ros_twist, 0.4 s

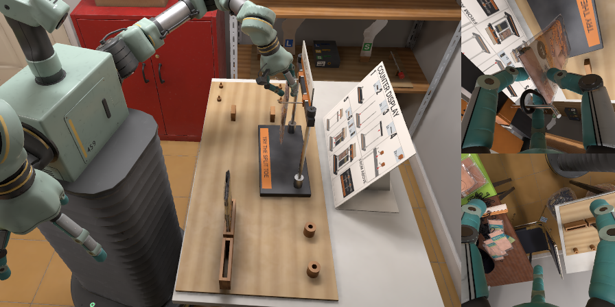R 285 -340 1219, 0 0 -100, 50 87 0, 142, tips 0 -82 147, 71 41 147, -71 41 147. L 522 367 1067, 40 13 -91, -87 -27 -42, 29, tips 0 22 146, 20 -11 147, -20 -11 146. Base. Camera 656 -520 1730, -24 64 -73, 94 33 -2

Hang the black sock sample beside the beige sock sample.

right_twist: {linear: {x: 0.000, y: 0.000, z: 0.000}, angular: {x: 0.00, y: 0.00, z: 0.00}}
right_gripper: {position: 0.142}
right_thumb: {thumb_x: 0.000, thumb_y: 0.000, thumb_z: 0.000}
right_index: {index_x: 0.000, index_y: 0.000, index_z: 0.000}
right_middle: {middle_x: 0.000, middle_y: 0.000, middle_z: 0.000}
left_twist: {linear: {x: -0.005, y: -0.001, z: -0.001}, angular: {x: 0.00, y: 0.00, z: 0.00}}
left_gripper: {position: 0.046}
left_thumb: {thumb_x: 0.000, thumb_y: 0.027, thumb_z: 0.000}
left_index: {index_x: 0.022, index_y: -0.012, index_z: 0.000}
left_middle: {middle_x: -0.021, middle_y: -0.013, middle_z: -0.001}
cmd_vel: {linear: {x: 0.000, y: 0.000}, angular: {z: 0.000}}
